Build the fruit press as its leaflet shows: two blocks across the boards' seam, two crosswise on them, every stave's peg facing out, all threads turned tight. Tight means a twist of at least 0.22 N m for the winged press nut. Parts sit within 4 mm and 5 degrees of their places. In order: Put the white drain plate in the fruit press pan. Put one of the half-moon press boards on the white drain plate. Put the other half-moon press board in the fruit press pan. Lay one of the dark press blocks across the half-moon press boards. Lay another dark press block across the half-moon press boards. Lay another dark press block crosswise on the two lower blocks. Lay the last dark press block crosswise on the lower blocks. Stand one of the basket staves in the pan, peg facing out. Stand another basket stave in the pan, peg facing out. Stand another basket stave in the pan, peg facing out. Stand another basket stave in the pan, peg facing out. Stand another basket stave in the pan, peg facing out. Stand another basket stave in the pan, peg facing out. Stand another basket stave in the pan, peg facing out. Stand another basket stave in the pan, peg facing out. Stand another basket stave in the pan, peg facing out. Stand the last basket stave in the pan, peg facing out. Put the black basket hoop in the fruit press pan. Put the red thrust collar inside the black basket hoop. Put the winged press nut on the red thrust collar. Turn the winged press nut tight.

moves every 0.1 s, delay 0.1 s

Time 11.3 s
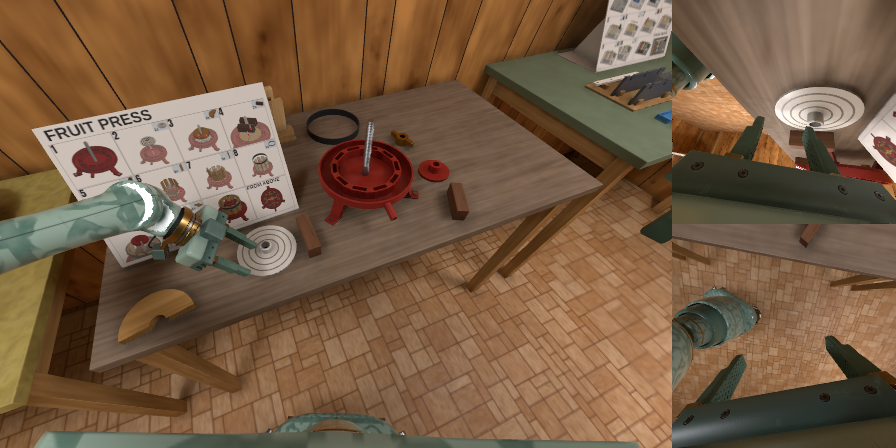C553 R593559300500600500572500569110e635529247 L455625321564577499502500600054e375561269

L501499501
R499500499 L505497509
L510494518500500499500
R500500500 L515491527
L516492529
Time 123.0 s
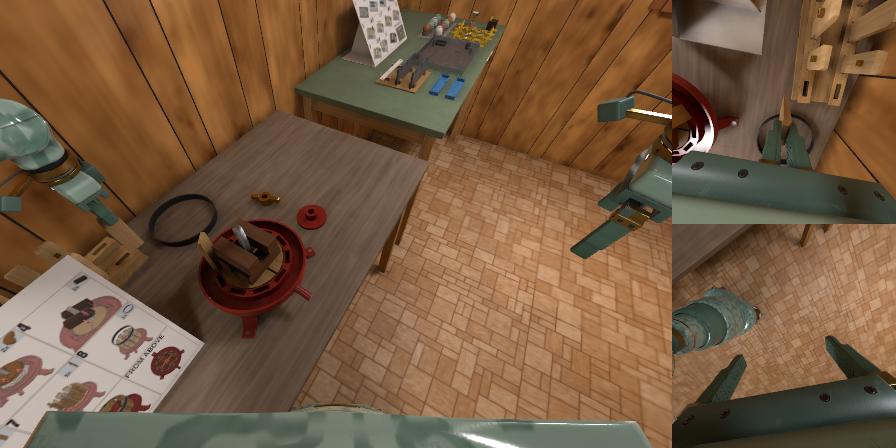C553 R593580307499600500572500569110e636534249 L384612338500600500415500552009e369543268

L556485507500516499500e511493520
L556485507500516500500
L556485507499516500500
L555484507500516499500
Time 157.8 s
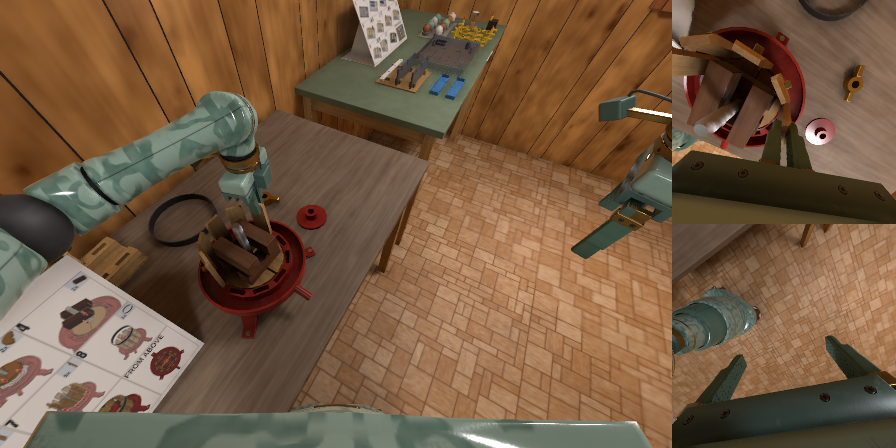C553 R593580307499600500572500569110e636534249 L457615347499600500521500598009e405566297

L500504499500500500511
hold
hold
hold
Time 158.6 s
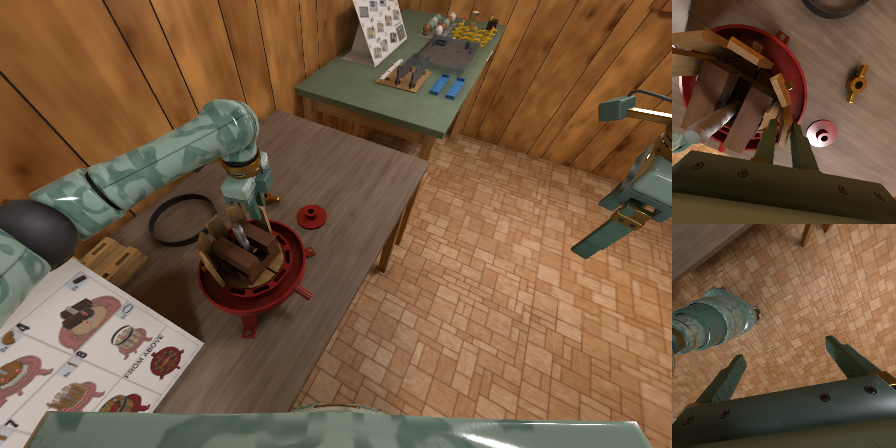C553 R593580307499600500572500569110e636534249 L457617346499600500521500598020e405567297

L483463497500493500500e484480499
L467466494500487500500
L454473492500483499500
L448480492500481499514
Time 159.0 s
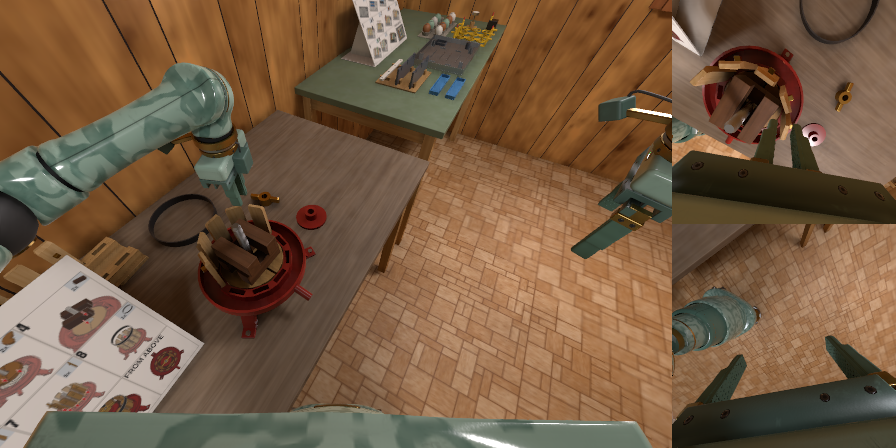C553 R593580307499600500572500569110e635534249 L447603345498600501510499600020e399560296

L446491491499480499500
L445499491499480500500
L444506490499480500500
L443507491500481500500
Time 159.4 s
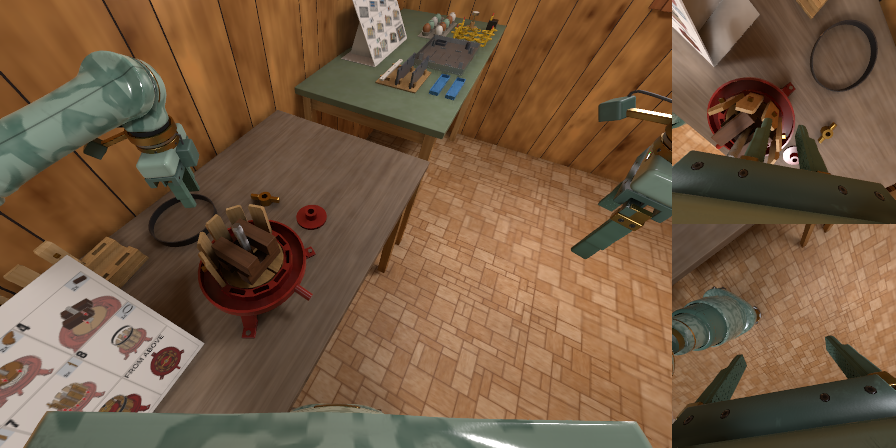C553 R593580307499600500572500569110e636534249 L425600342499600500481500598034e384555286

L443509491500481500500
L443508491500481500500
L444509490500481500500
L444509490500481500500
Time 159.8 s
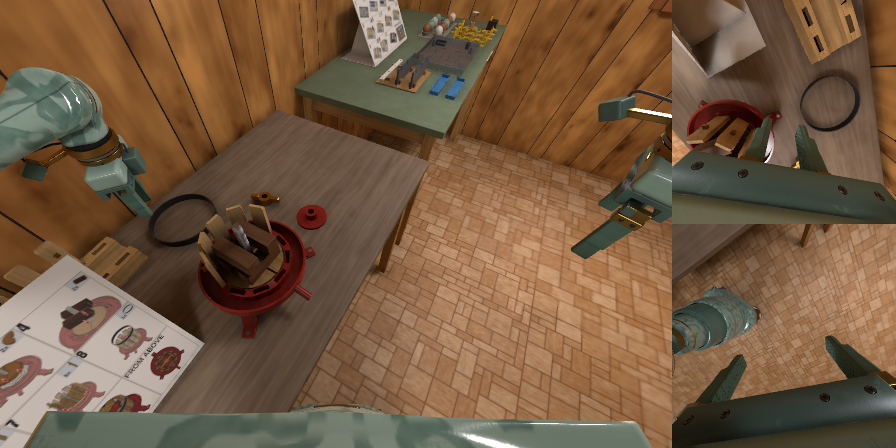C553 R593580307499600500572500569110e636534249 L402604338500600500455500589034e374553274

L445509490500481500500
L445510491500481500500
L445511491501481500500
L445511491501481500500
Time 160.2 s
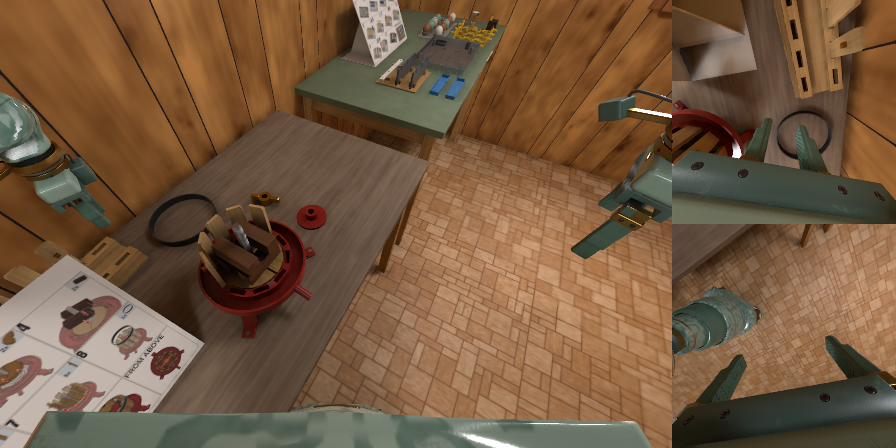C553 R593580307499600500572500569110e636534249 L379608335501600499433501574034e369551264

L445512490500481500500
L445512490500481501500
L446513491500481501500
L449514491501482501500
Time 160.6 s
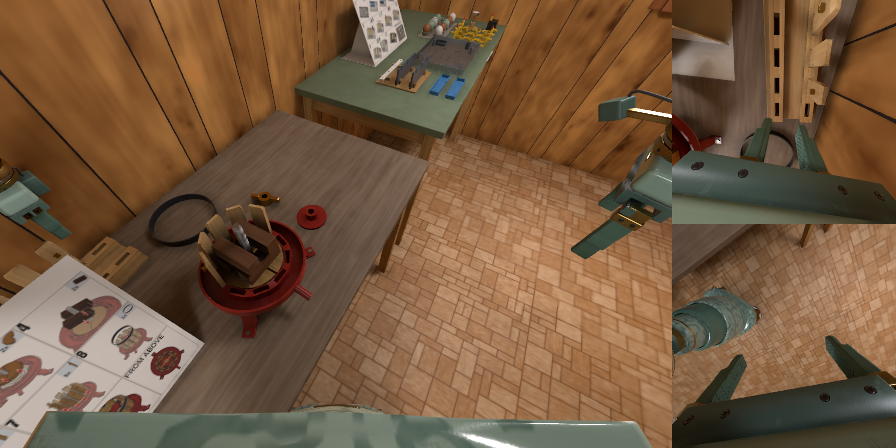C553 R593580307499600500572500569110e636534249 L356613331501600500415501553034e367551260

L462517493501487500500
L477519496500492501500
L491513499500497501500
hold
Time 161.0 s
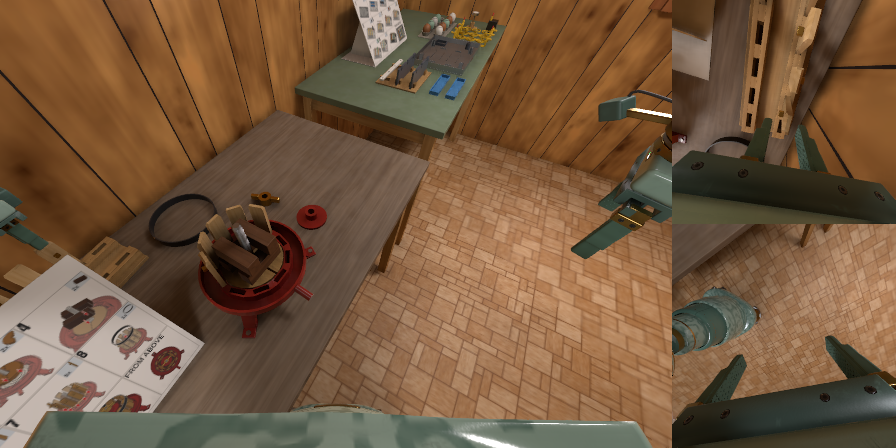C553 R593580307499600500572500569110e636534249 L342620329501600500407501537034e368553262

hold
hold
L500500500
hold
L500504501
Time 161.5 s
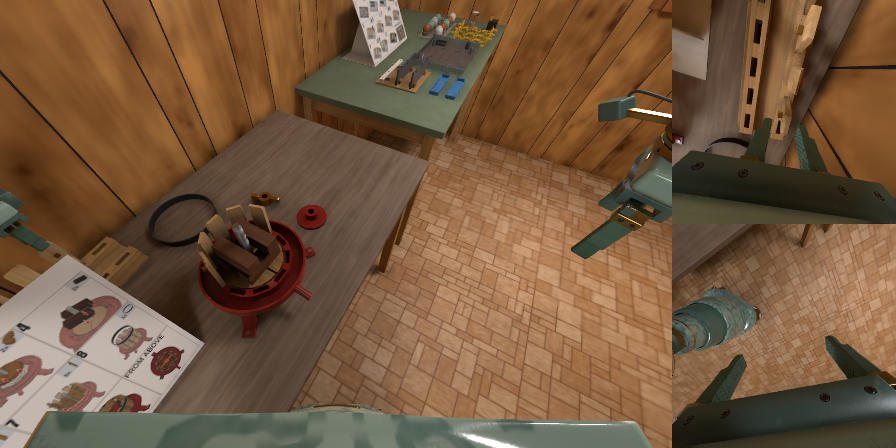C553 R593580307499600500572500569110e636534249 L342621329500600501407500537034e368554263

L499512502500499500500
L499518502
L500519501
L499513500
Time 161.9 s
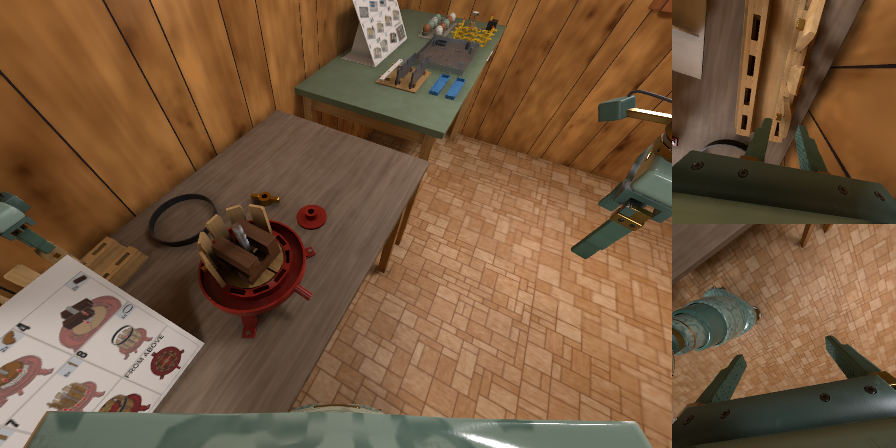C553 R593580307499600500572500569110e636534249 L342625330501600500407500537034e370556265

L500506499
hold
hold
L500500500500500500466
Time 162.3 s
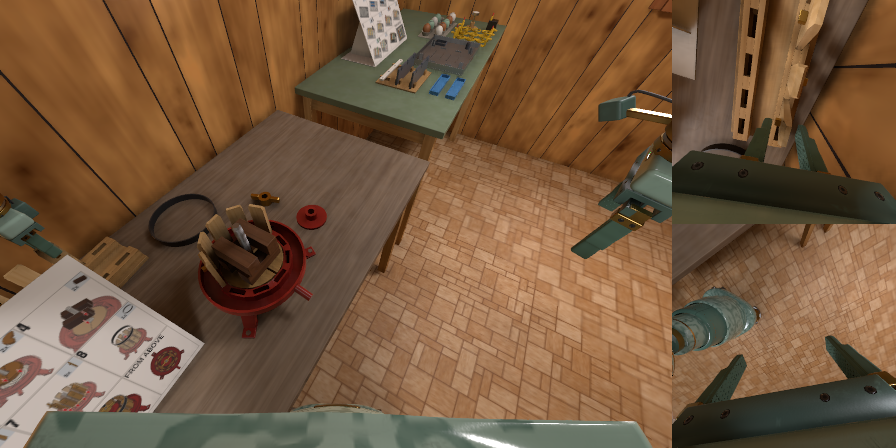C553 R593580307499600500572500569110e636534249 L341629330500600500407500537034e371557265

hold
hold
hold
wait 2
L500486500
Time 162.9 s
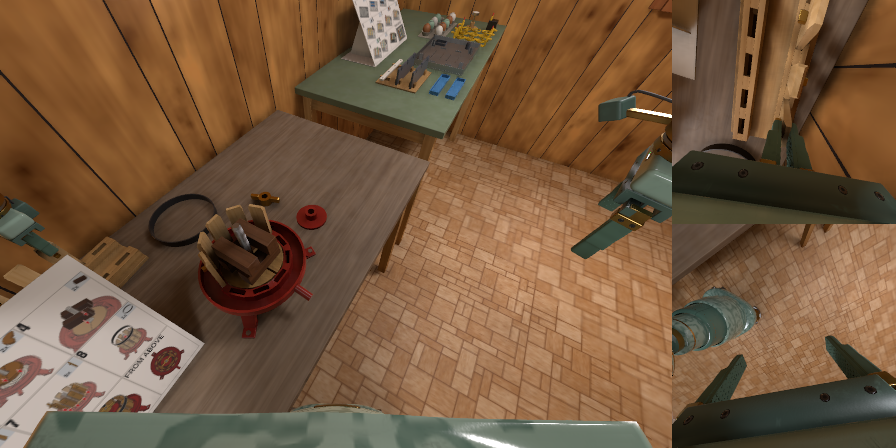C553 R593580307499600500572500569110e636534249 L341629330500600500407500537009e371558266

L501472500
L508463499
L518462498
L531464497500501500500
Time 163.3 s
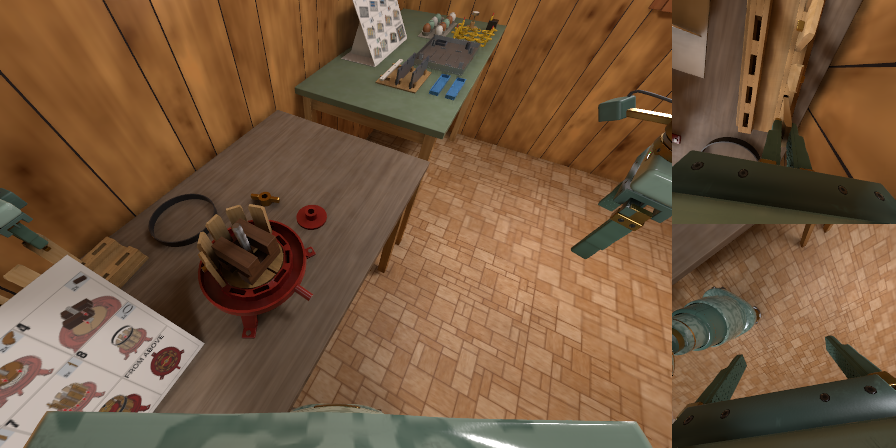C553 R593580307499600500572500569110e636534249 L343620330500600501407500537009e368554263

L540466496
L546467496499502499500
L547468496499502499500
L548469496500502499500
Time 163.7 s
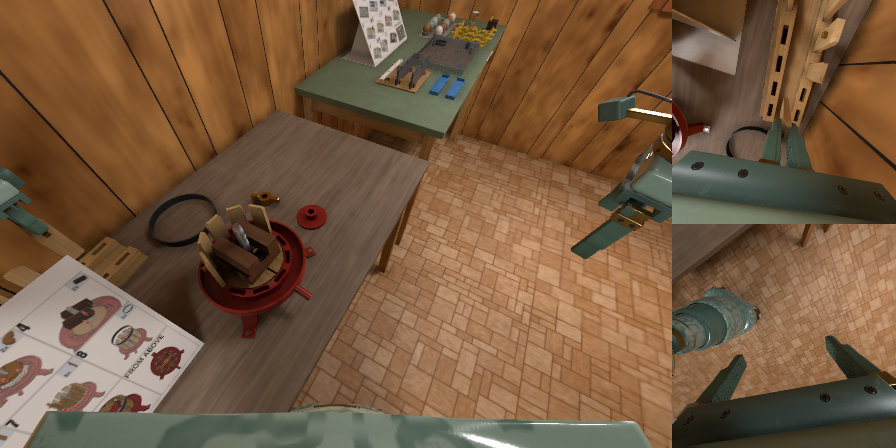C553 R593580307499600500572500569110e636534249 L358605328499600501408499538009e365547256

L548469496
L548470495499502499500
L549471496499502499500
L550473496
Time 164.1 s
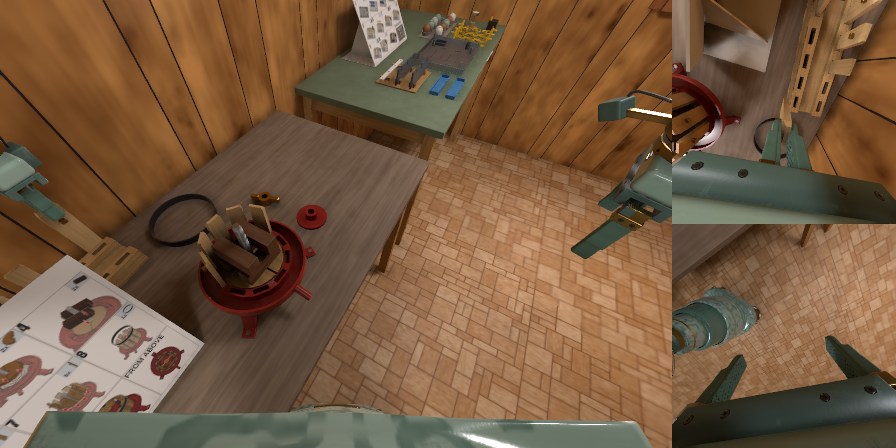C553 R593580307499600500572500569110e636534249 L377592326499600501409499540009e364544255

L551473496500501499500
L552474496500502499500
L553475496
L553476495499502499500
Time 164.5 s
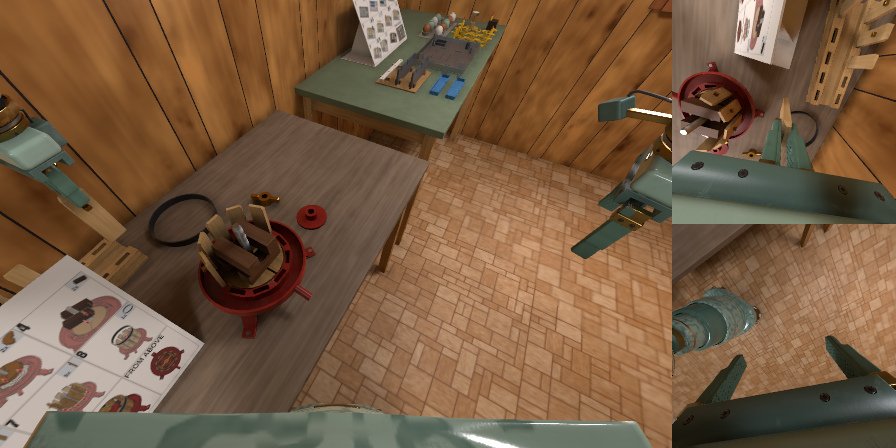C553 R593580307499600500572500569110e636534249 L397581324500600501409499542009e366543261

L553477495499502499500
L553477495
L553477495500502499500
L553478495
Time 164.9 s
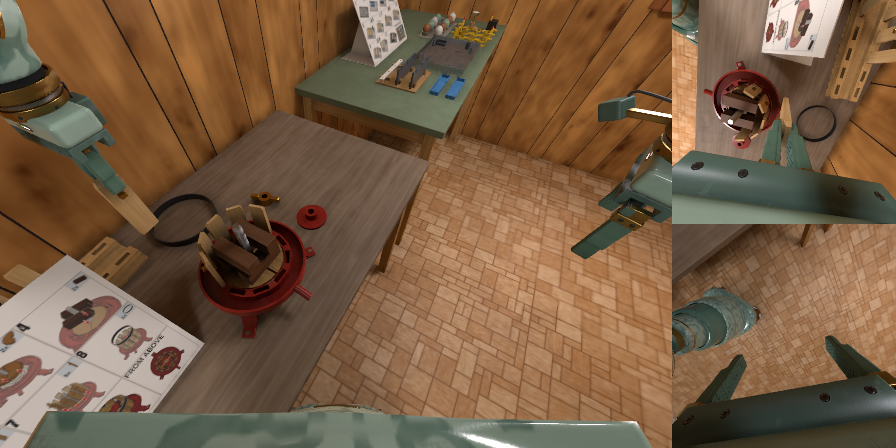C553 R593580307499600500572500569110e636534249 L419572322500600501410500544009e371539272

L554481495500502499500
L555489495500502500500e528480532
L554500495500502500500
L550516496500502499500
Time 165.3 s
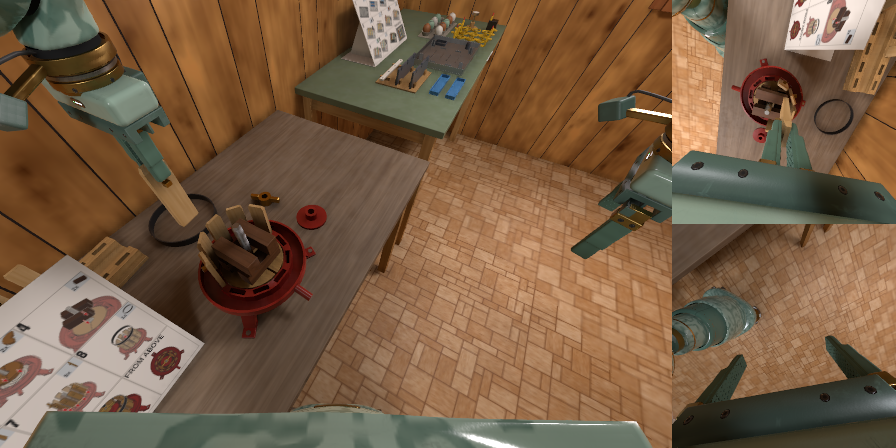C553 R593580307499600500572500569110e636534249 L441565320500600501412499547009e381531285

L545530496500502499500
L537541496500502499500
L531546497500502499500e520536515
L527550497500502499500
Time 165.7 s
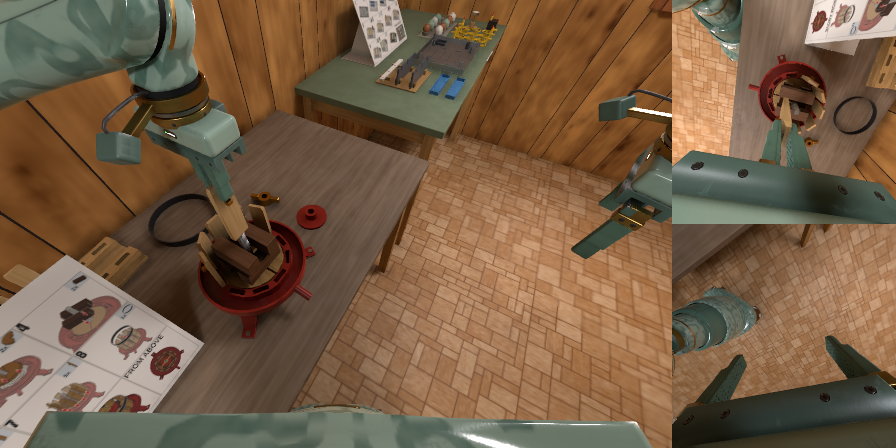C553 R593580307499600500572500569110e636534249 L459575318499600500413499549009e392535296

L524549497
L517542498501501499500
L510532499
L504518499
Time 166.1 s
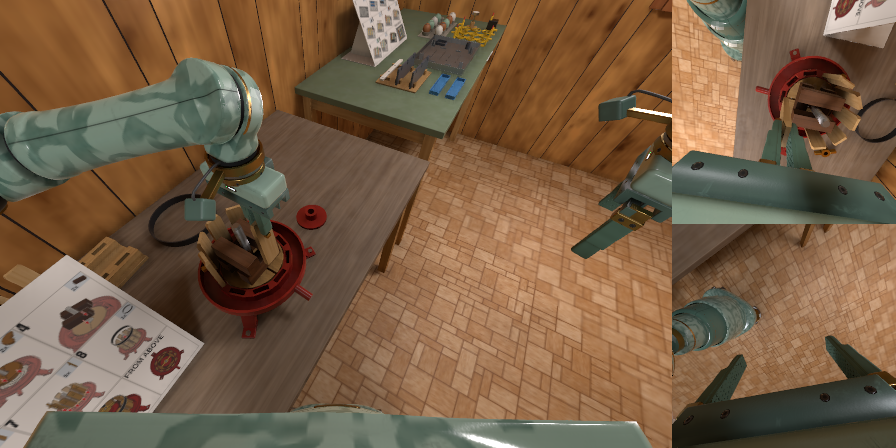C553 R593580307499600500572500569110e636534249 L469594317500600500414500551009e400550299

hold
hold
hold
L498507500499500500500
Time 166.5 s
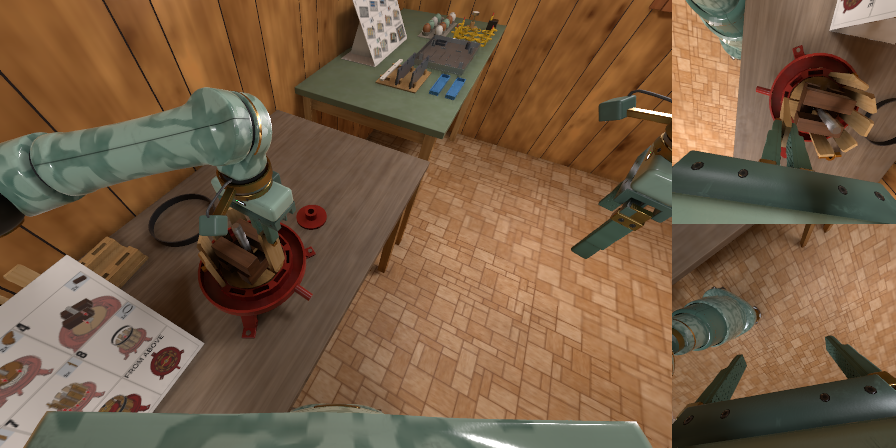C553 R593580307499600500572500569110e636534249 L470599317501600501414500551009e400553299

L497514500
L497517500499500500500e499515495
L498515500499500500500e500514496
L499516499e501513496
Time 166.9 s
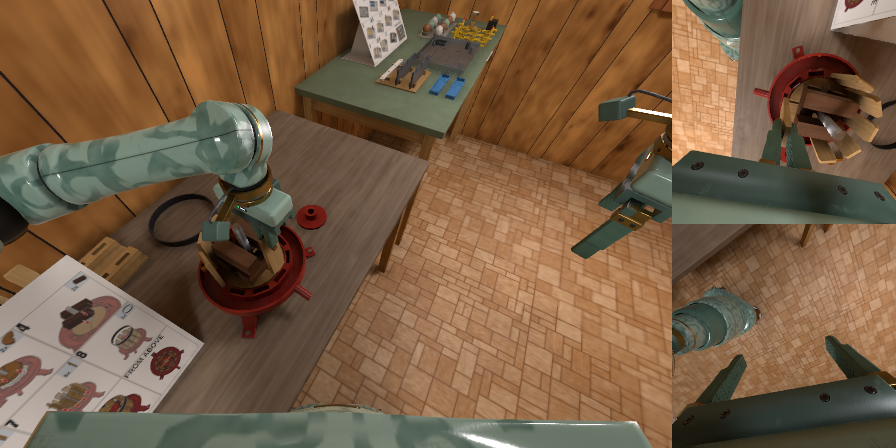C553 R593580307499600500572500569110e636534249 L469604317501600499414501551009e400557298

L499517499e501513496
L500518500
L500516500
L500510500
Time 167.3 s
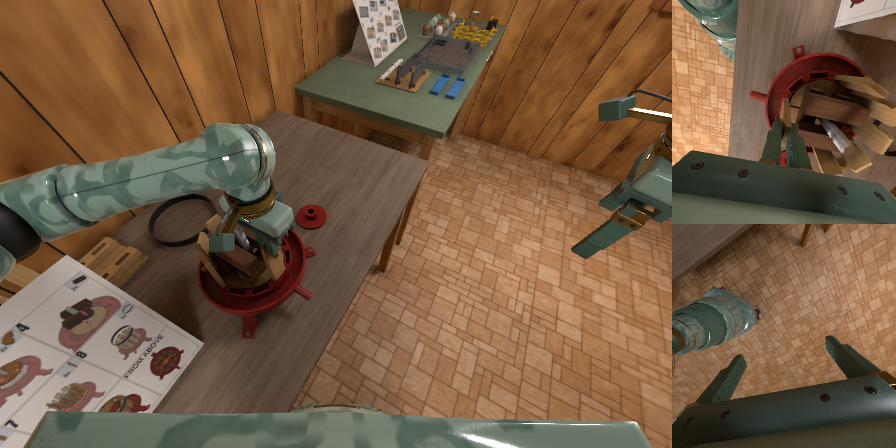C553 R593580307499600500572500569110e636534249 L469611317500600498414501551009e400562296

hold
hold
hold
L499507499
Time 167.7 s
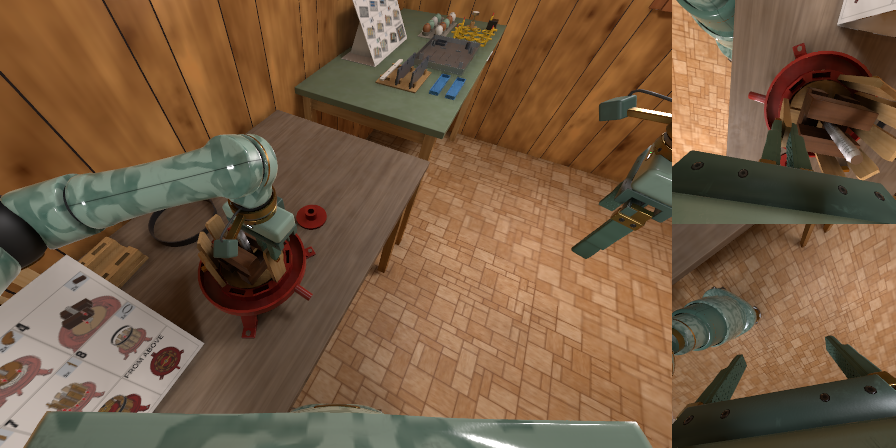C553 R593580307499600500572500569110e636534249 L469613318501600499414501551009e400564295

L500513499
L500511499
L500504500500500500511
hold
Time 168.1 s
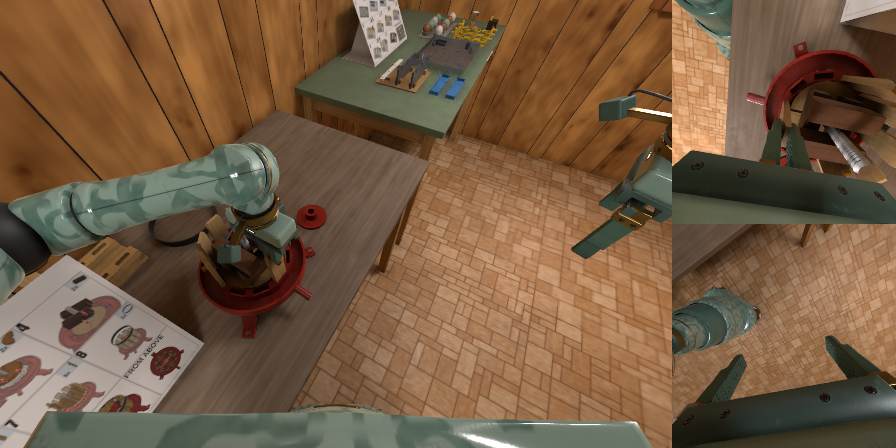C553 R593580307499600500572500569110e636534249 L469617317501600499414501551009e400566295

hold
hold
L500499499
hold
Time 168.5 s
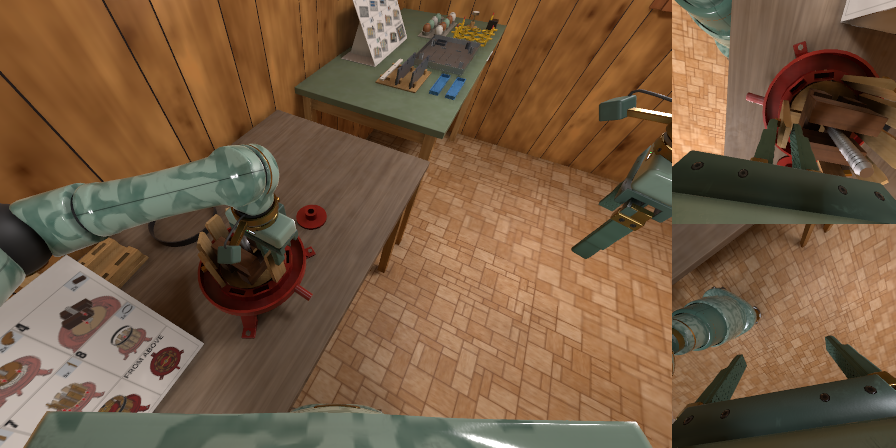C553 R593580307499600500572500569110e636534249 L469617317501600499414501551020e400567294

hold
hold
L500484500
L499468500
L496455500
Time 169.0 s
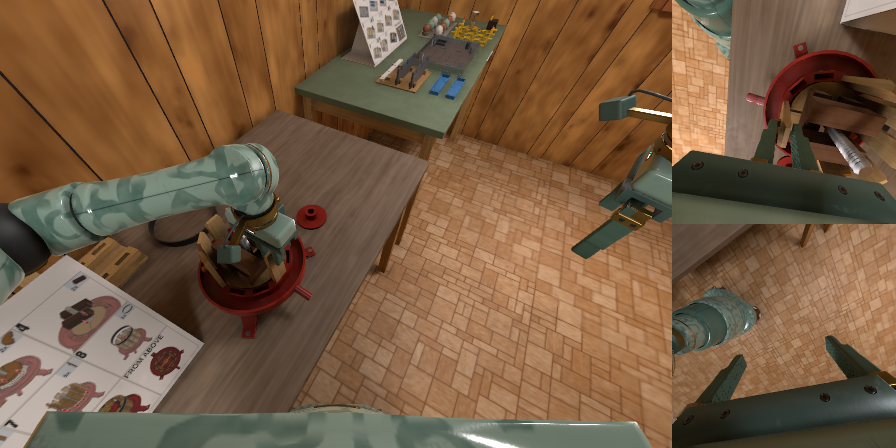C553 R593580307499600500572500569110e636534249 L469615317501600499414501551020e400565295

L489454501e491469504
L471470505500499501500e479481491
L453490508500498500514
L443503509499498500500
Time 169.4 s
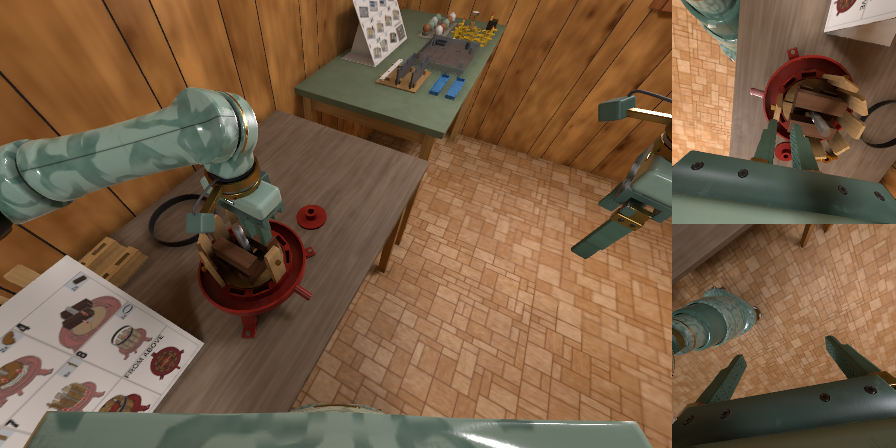C553 R593580307499600500572500569110e635534249 L463599319500600500414501550020e395554296

L441506509499498500500
L442506509500498501500
L443505509
L443505509500498501500
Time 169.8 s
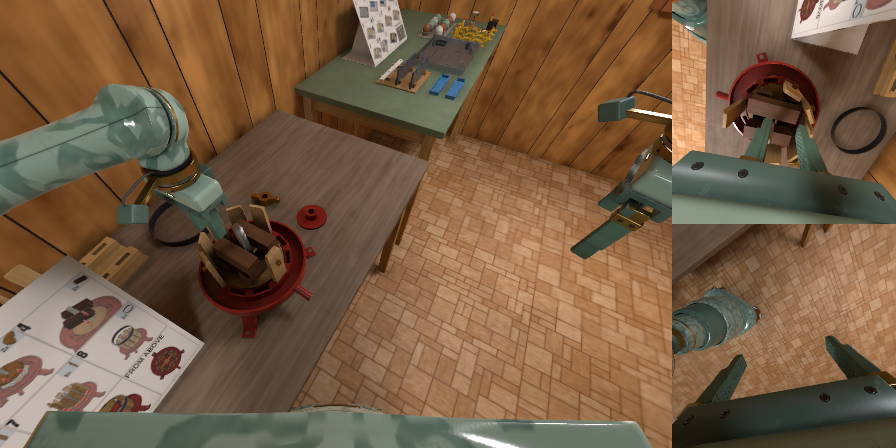C553 R593580307499600500572500569110e636534249 L440601323501600499412501548034e381554282

L442506510e481500472
L442506510500498501500
L443506509501498501500
L443506508501498500500
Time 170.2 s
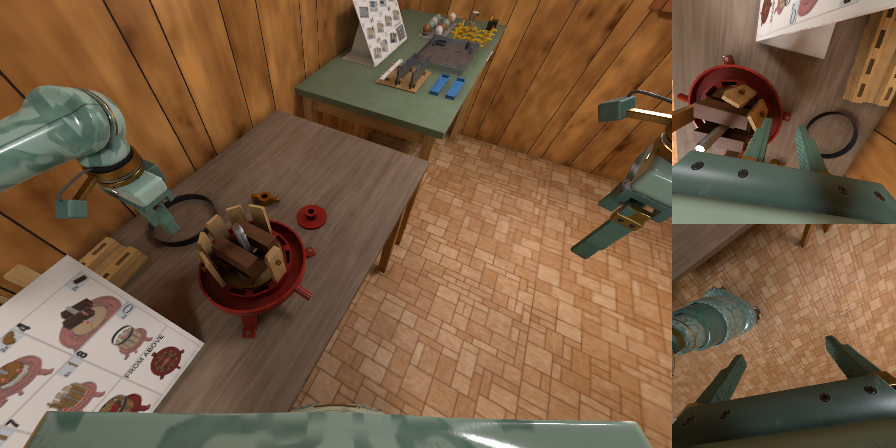C553 R593580307499600500572500569110e636534249 L416603327501600499411501546034e372553270

L442506507500498500500
L443506504500498501500
L443507501500498501500
L443508497501498501500
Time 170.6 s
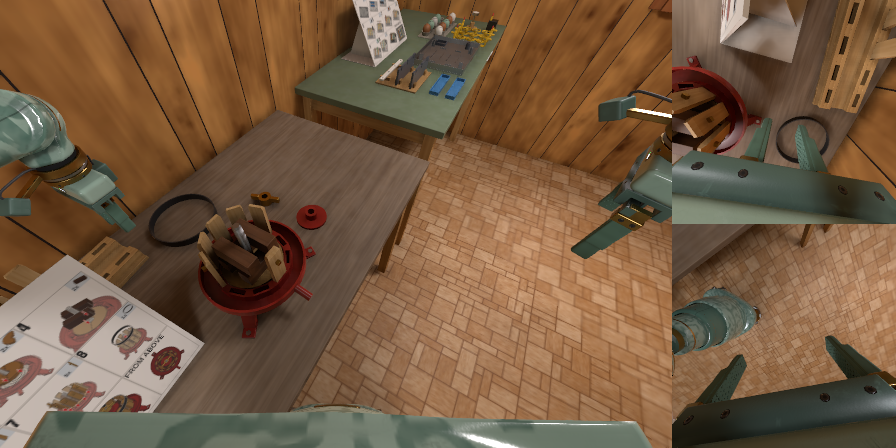C553 R593580307499600500572500569110e636534249 L393606330501600499410501543034e368551263

L443508493501498501500
L444509488
L445510484500498500500
L446511481500498500500
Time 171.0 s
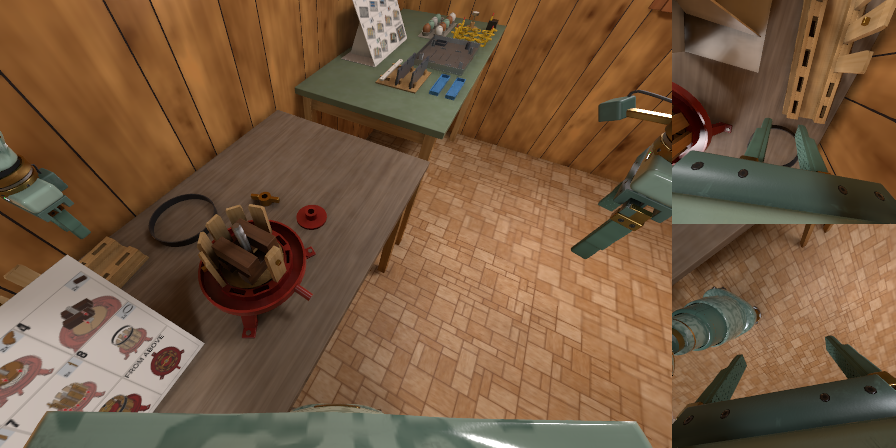C553 R593580307499600500572500569110e636534249 L369610328501600500409501541034e365549256

L447510478500498501500
L448510477501498501500
L451511478
L463515484500499501500
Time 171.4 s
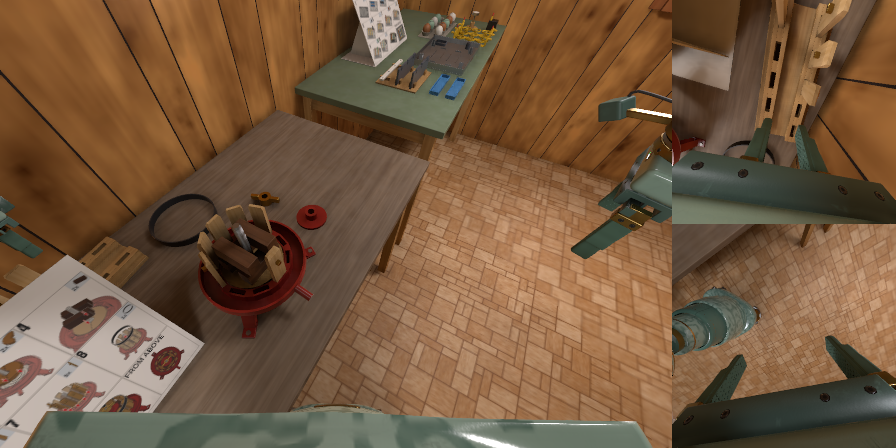C553 R593580307499600500572500569110e636534249 L347614320501600500408501539034e363547251

L478518490500499501500
L491513496
hold
hold
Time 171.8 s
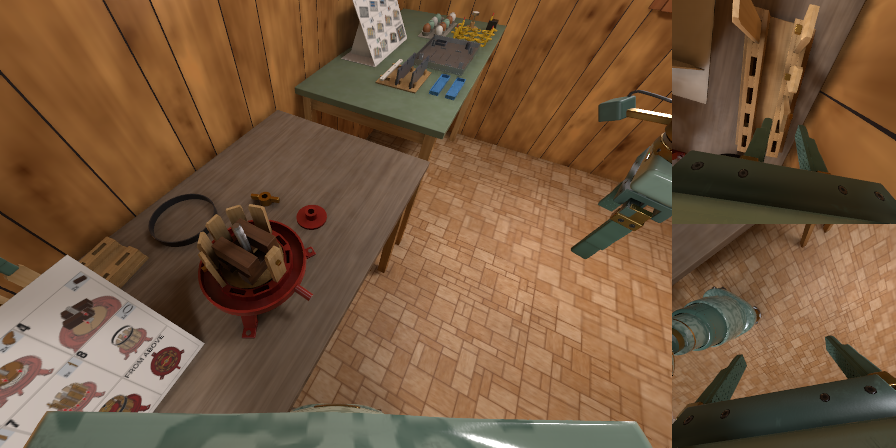C553 R593580307499600500572500569110e636534249 L336620315500600500407500537034e363548250

L501500499
hold
hold
hold
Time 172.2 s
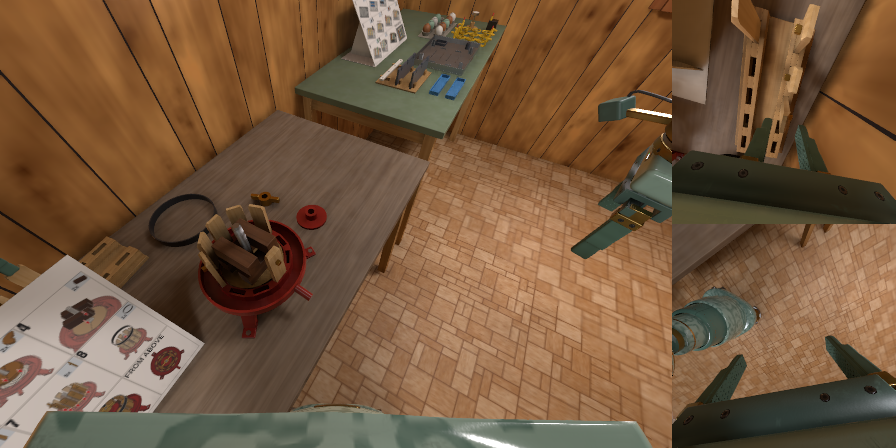C553 R593580307499600500572500569110e636534249 L336620315500600500407500537034e363548250

hold
L500499501
hold
hold
L501500500
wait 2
L500508500
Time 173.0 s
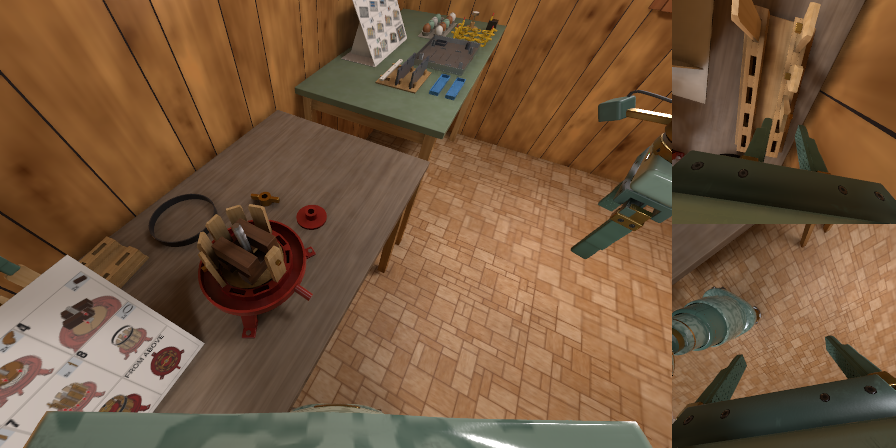C553 R593580307499600500572500569110e636534249 L336620315500600500407500537034e363548250

L500517500500499499500
L500520500
L500517500500500500500
L500510500
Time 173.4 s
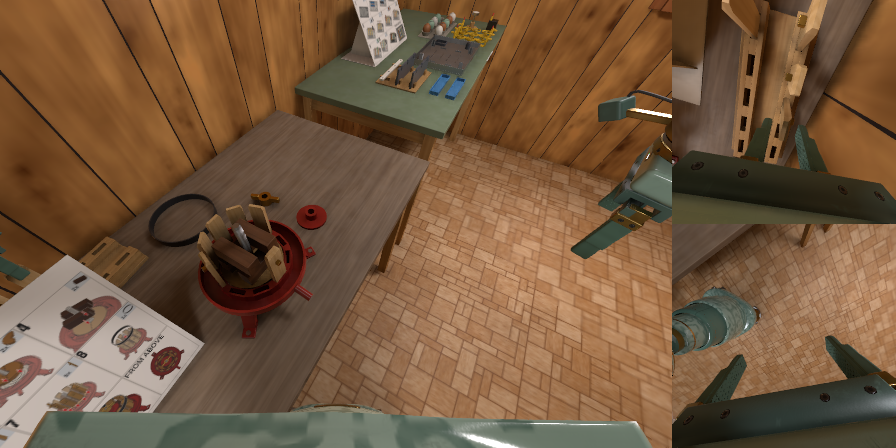C553 R593580307499600500572500569110e636534249 L336627315501600500407501537034e364551252

hold
hold
L500499499500500500466
hold
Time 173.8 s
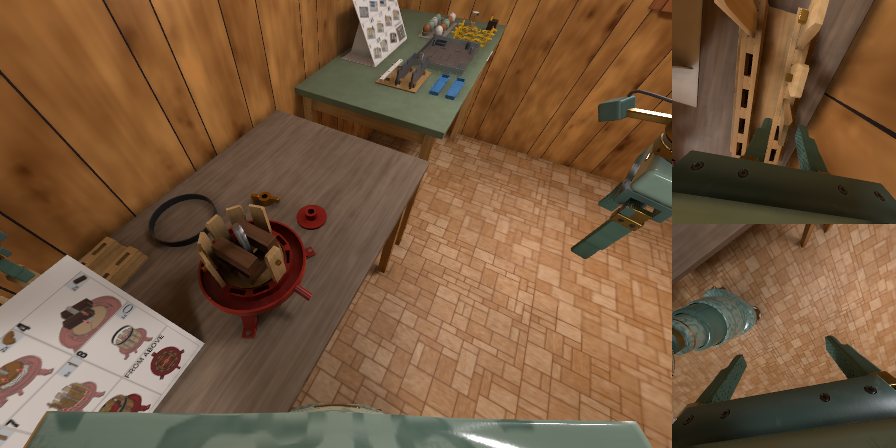C553 R593580307499600500572500569110e636534249 L336629315501600500407500537034e365552253

hold
hold
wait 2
L500485500
L502471501
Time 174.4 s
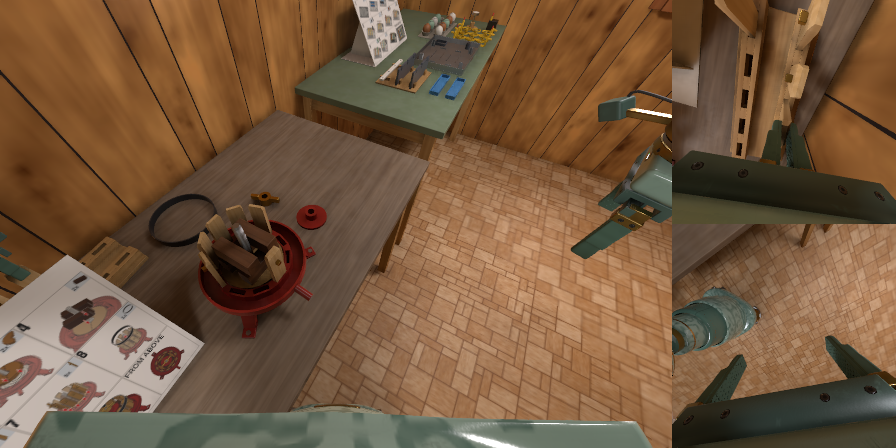C553 R593580307499600500572500569110e636534249 L336629315501600500407500537009e365552252

L509462505500504500500
L518462511500510500500
L529465519500516500500
L537468524499520499500
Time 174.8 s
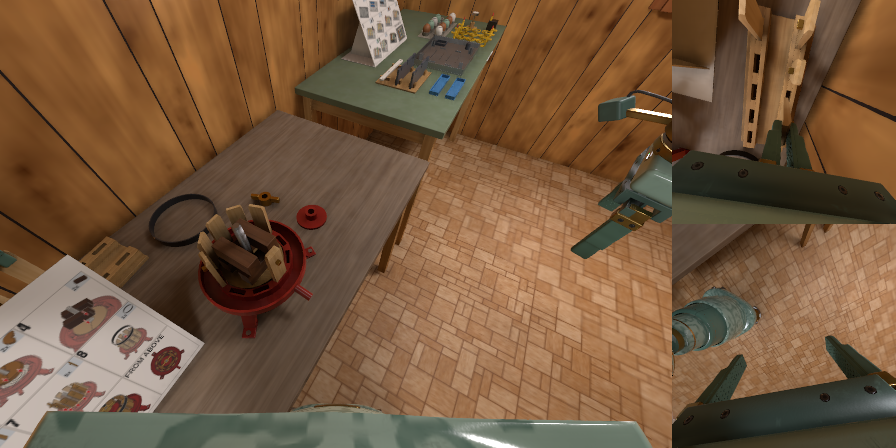C553 R593580307499600500572500569110e636534250 L340615318500600500410500543009e363547250

L541470527499522499500
L542469527500522500500
L543470526500523500500
L545471524500523500500
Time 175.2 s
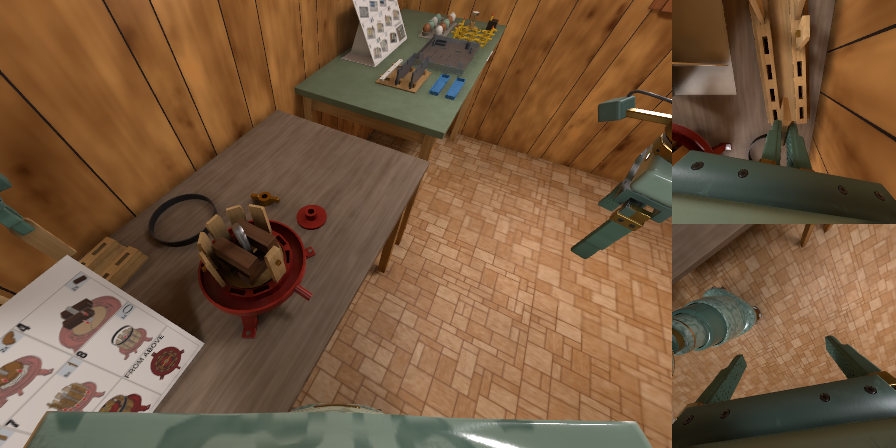C553 R593580307499600500572500569110e636534249 L356602328500600500426500568009e365548256

L547472521500523500500
L548473518500523500500
L549474515499523499500
L551475512499523499500
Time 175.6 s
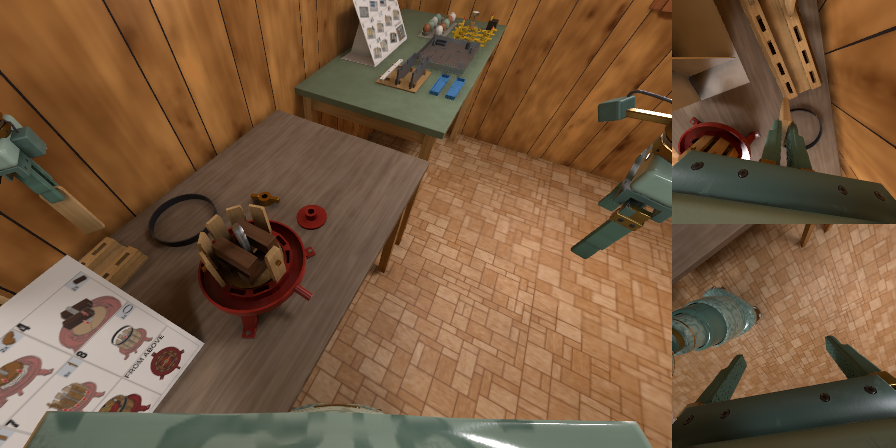C553 R593580307499600500572500569110e636534249 L375590337500600500453500588009e369548266

L553477509500523500500
L554479506500523500500
L555480503500523499500
L555481501500522499500
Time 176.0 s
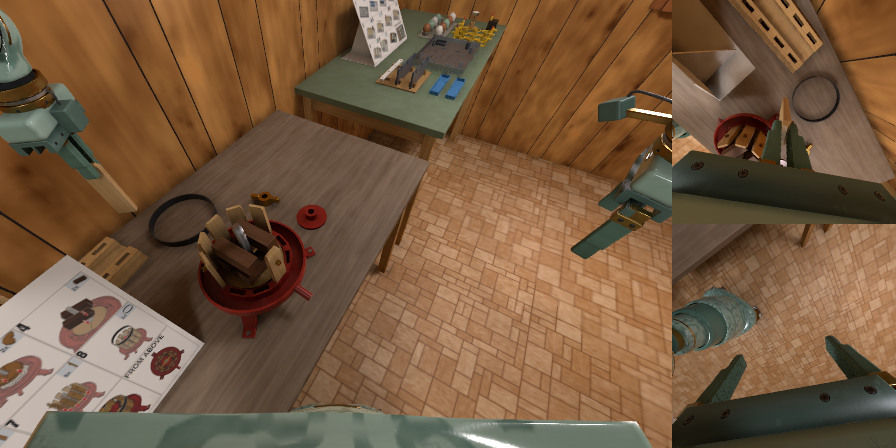C553 R593580307499600500572500569110e636534249 L396581340499600500485500599009e374547275

L555482500500522500500e516487523
L555482500500522500500e518483524
L556482500500523499500e521480525
L556482500499523499500e524481525
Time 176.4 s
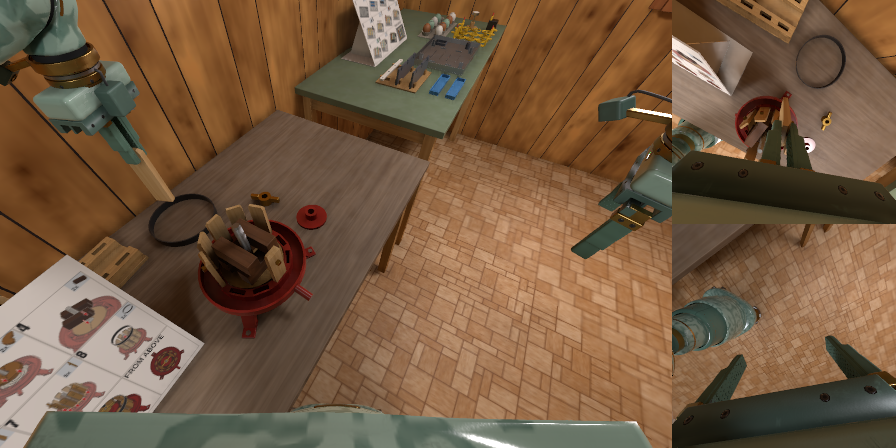C553 R593580307499600500572500569110e636534249 L419573341499600500517500599009e381541285

L556481500500522499500e527480525
L555482500500522500500e530481524
L555483500500523500500
L555488499500522499500
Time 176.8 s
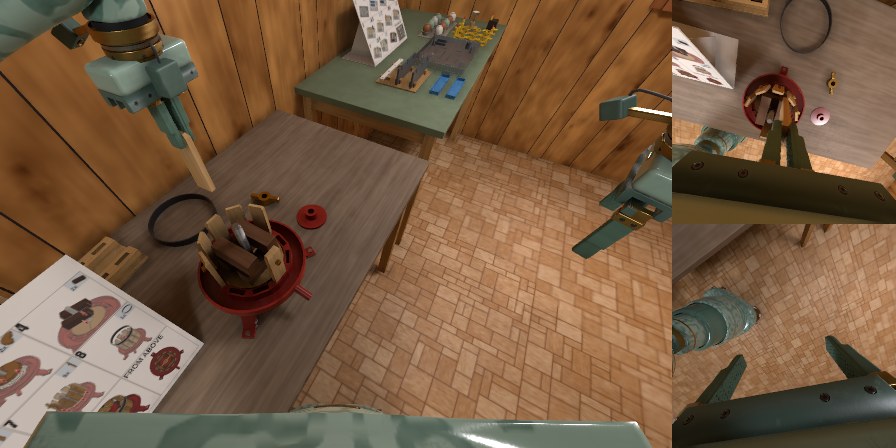C553 R593580307499600500572500569110e636534249 L442566341499600499548501588009e392533295

L552505499500521499500e534499520
L545523500500518500500
L528540500501512500500
L513552500501505499500
